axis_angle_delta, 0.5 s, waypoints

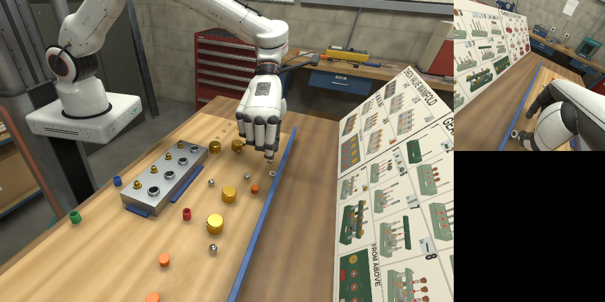R 752 -202 103, 21 -6 -98, -22 -98 1, 16, tips 22 39 177, 22 92 178, 9 62 105, -14 57 93, -30 55 85. Base. Camera 694 -722 454, -10 81 -58, 99 16 6

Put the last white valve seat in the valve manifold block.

position: 1.1 0.4 -1.0; rotation: 0.15 -0.91 -0.39 0.4; gripper: 0.0; thumb: 0.0 1.1 -0.3; index: 0.1 -1.1 -0.3; middle: 0.0 0.0 -0.3; ring: -0.1 0.1 -0.1; little: 0.0 0.0 -0.3
base: 0.0 0.0 0.0
